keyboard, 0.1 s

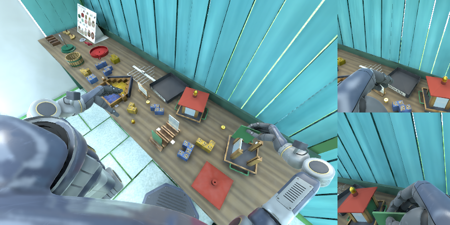R 364 545 274, -69 57 44, 49 -8 87, 0, tips 16 43 122, 22 57 123, 5 57 123, -12 60 122, -27 74 110. L -216 444 357, 67 73 14, 5 14 -99, 96, tips 15 12 123, 21 -106 124, 4 -106 125, -13 -107 122, -28 -104 102. Base. Head 19 56. Camera 1651, 0 83 56, 100 0 0

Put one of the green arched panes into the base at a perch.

R> d15 f4 s19
